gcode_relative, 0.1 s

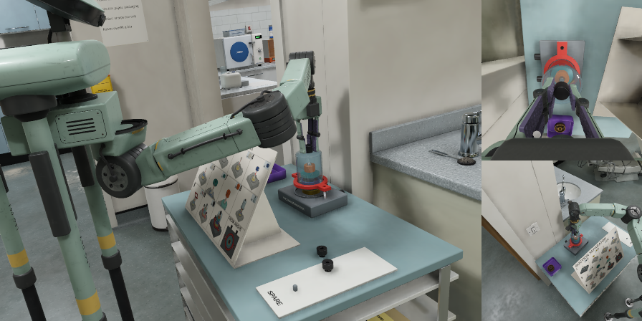R 732 179 189, 0 0 -100, -95 -30 0, 24. Base. Camera 370 -918 547, 13 94 -32, 98 -18 -12

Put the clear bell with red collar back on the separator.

G91 G1 X-1.7 Y-0.5 Z-1.7 A0.3 B-1.0 C-0.1 S13.2
